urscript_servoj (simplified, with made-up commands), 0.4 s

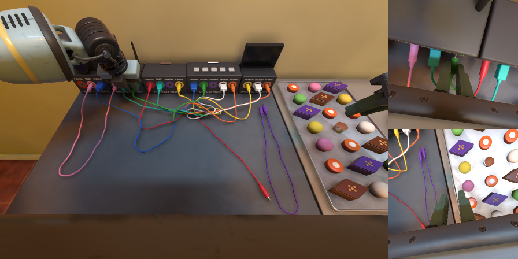R joints 147 80 -97 133 92 -90 53, 413 -346 185, 35 1 -94, 0 -100 -1, 19. L joints 126 38 -105 90 -100 68 -125, 632 219 56, 35 0 -94, 0 -100 0, 11. Torso joints 388. Base. Head 0 55. Camera 192 0 430, 57 0 -82, 0 -100 0
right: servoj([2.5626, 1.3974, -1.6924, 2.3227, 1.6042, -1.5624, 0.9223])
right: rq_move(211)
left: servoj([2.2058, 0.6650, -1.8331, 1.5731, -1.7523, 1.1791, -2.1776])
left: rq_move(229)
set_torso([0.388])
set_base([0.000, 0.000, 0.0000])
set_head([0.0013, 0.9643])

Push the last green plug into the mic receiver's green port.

right: servoj([2.5580, 1.3908, -1.6960, 2.3127, 1.6013, -1.5582, 0.9189])
left: servoj([2.1866, 0.6268, -1.8261, 1.4856, -1.7604, 1.1516, -2.2220])
left: rq_move(255)
set_base([0.000, 0.000, 0.0005])
set_head([0.0008, 0.9631])
